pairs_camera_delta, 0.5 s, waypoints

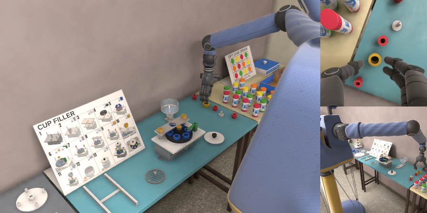R 294 -62 1817, 3 85 52, -43 48 -76, 53, tips 0 -38 176, 15 37 178, -15 37 178. Base. Camera 961, -1 -86 -52

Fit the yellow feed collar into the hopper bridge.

position x=-2 y=+15 z=+6 rotation rx=-0.3 ry=-0.4 rz=+0.6 grip=-5 thumb thumb_x=+0 thumb_y=+4 thumb_z=+0 index index_x=+0 index_y=-3 index_z=+0 middle middle_x=+0 middle_y=-4 middle_z=+0 | base forward=+0 left=+0 turn_left=+0.0
